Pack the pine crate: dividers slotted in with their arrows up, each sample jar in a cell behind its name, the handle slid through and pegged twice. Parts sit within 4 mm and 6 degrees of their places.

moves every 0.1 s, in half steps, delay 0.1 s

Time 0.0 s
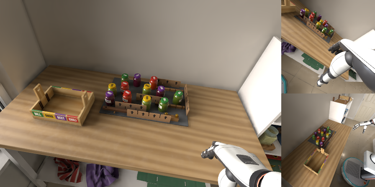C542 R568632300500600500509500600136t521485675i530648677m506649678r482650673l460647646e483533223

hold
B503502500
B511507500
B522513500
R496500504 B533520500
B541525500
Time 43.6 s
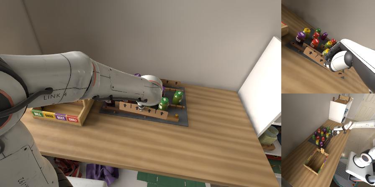C542 R513647388502600509515490598000t523558676i533576678m513575678r486559580l469559573e454533282

R393500503
R391500505
R394500505
R407500503
R417500504
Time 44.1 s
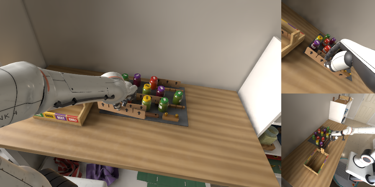C542 R484647388502600508514491599000t522558676i533577678m502573677r486561580l469560572e447535268

R421498505
R427498505
R429498505t502538482
R429500502
R426500502
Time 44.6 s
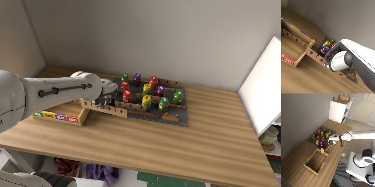C542 R464647389502600508514491599000t521558676i533577678m502573677r486561580l469560572e450536261

R425500504t501538482m505481489
R420500507
R407500506
R398500506t499537482i496481491m499482490
R393502506
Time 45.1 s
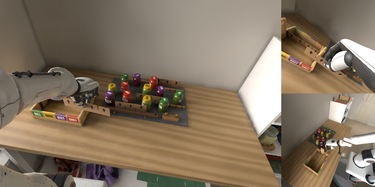C542 R442647390502600508514491599000t522558676i533576678m509574677r486561580l469560572e456536262

R394502510
R397506519
R406512533
R422518551
R445520558
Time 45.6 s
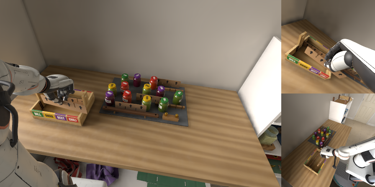C542 R413648394502600508514491599000t522558676i532577678m508574677r486561580l469560572e455533278

R469518553
R486512539
R496504519t498537483
hold
hold
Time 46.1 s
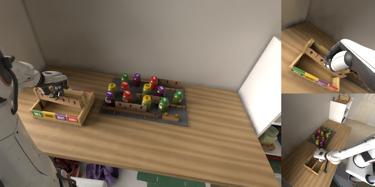C542 R404653405502600507514493599000t521558676i532577678m508574677r486561580l469560572e446534292

hold
R503498500501488496500
R500500500501480490500
R500500500501484493500
R501500499
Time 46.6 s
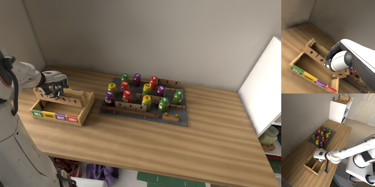C542 R404653405504600508506491599000t522558676i532577678m508574677r486561580l469560572e447534292

R503500497500500500500
Rt497536483
R501498499
hold
R504498498500498500500
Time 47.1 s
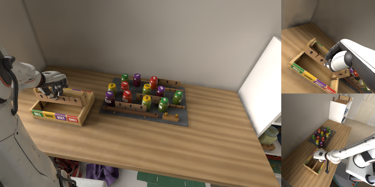C542 R403653405505599509503491600000t521558676i532577678m508574677r486561580l469560572e447534292

hold
R503498497500498500500
hold
R501498499
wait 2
Rt496536483i497481492m499481489
